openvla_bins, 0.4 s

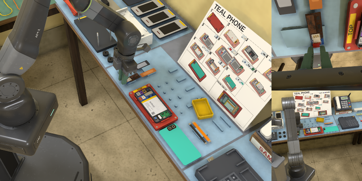R -53 -45 1439, -12 70 71, 50 66 -57, 14. Base. Camera 1087, 0 -65 -76

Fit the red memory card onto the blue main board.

149 147 98 121 119 136 31 128 128 128
